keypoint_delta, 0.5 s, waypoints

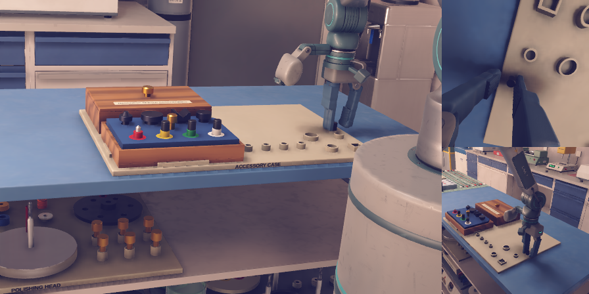R 286 429 1454, 0 100 0, -94 0 -35, 29. Base. Camera 455, 3 33 94, 100 -8 0

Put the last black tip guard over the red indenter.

R500500500486499495516500506 B500500500
